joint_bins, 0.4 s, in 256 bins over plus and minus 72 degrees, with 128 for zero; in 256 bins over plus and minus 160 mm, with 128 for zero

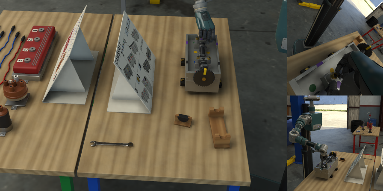R joints 60 55 -79 79 109 -88 -116, 451 -261 146, 1 0 -100, -71 70 -1, 12, tips 17 28 107, 17 67 108, 6 43 74, -10 40 66, -21 39 60. Torso joints 861. Base. Camera -17 1504 1308, 32 -70 -64, -91 -41 0

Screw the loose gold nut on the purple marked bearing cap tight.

129 125 127 126 124 121 116 32 128 128 128 128 128 128 128 128 128 128 128 128 128 128 128 128 128 128 128
